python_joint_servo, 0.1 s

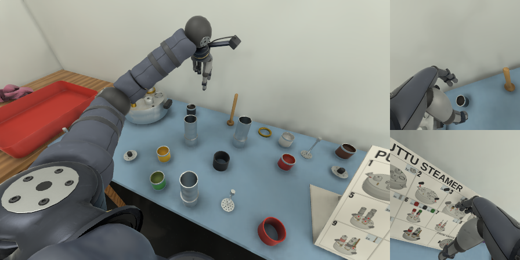R joints 97 90 -75 120 -98 77 -149, 451 -401 239, 0 0 -100, 100 0 0, 96, tips 15 -12 123, 21 106 124, 4 106 125, -13 107 122, -28 104 102. L joints 71 48 -44 94 46 -100 51, 619 346 224, 0 -1 -100, -90 -43 0, 67, tips 15 -6 125, 24 -88 126, 6 -87 125, -10 -40 66, -21 -39 60. Torso joints 621. Base. Head 35 45. Camera 117 47 535, 58 41 -71, 57 -82 0
right.servo_j([1.694, 1.568, -1.305, 2.099, -1.704, 1.351, -2.597])
right.gripper.move(0.096)
right.move_thumb(0.015, -0.012, 0.123)
right.move_index(0.021, 0.106, 0.124)
right.move_middle(0.004, 0.106, 0.125)
right.move_ring(-0.013, 0.107, 0.122)
right.move_little(-0.028, 0.104, 0.102)
left.servo_j([1.245, 0.842, -0.774, 1.635, 0.794, -1.747, 0.886])
left.gripper.move(0.067)
left.move_thumb(0.015, -0.006, 0.125)
left.move_index(0.024, -0.088, 0.126)
left.move_middle(0.006, -0.087, 0.125)
left.move_ring(-0.010, -0.040, 0.066)
left.move_little(-0.021, -0.039, 0.060)
torso.move(0.621)
base.move(0.000, 0.000, 0.000)
head.move(0.612, 0.787)

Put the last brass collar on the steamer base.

right.servo_j([1.694, 1.568, -1.305, 2.098, -1.703, 1.350, -2.598])
left.servo_j([1.284, 0.691, -0.833, 1.575, 0.697, -1.812, 0.999])
left.move_thumb(0.015, -0.005, 0.125)
left.move_middle(0.006, -0.088, 0.125)
